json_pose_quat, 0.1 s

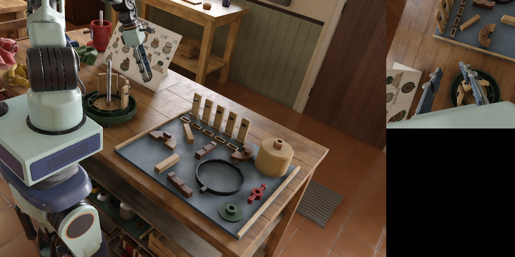R 564 203 201, 20 -32 -93, -83 -56 1, 54. Base. Camera -375 -702 830, 69 45 -56, 63 -77 15
{"arm": {"position": [0.564, 0.203, 0.201], "rotation": [0.096, 0.866, -0.461, 0.167], "gripper": 0.054}, "base": [0.000, 0.000, 0.000]}

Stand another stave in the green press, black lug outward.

{"arm": {"position": [0.597, 0.142, 0.197], "rotation": [0.066, 0.927, -0.319, 0.185]}}
